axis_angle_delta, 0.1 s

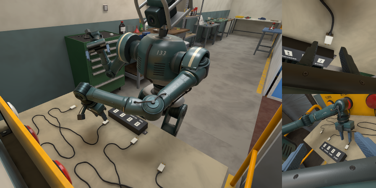R 241 -273 325, 53 80 -30, 75 -60 -28, 110. L 393 -101 72, -37 -5 -93, 13 -99 0, 50. Base. Camera 753 439 611, -67 -52 -53, -63 77 4

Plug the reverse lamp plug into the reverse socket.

left position: -0.3 -0.1 -0.4; rotation: 0.14 0.99 0.00 0.5
base: 0.0 0.0 0.0
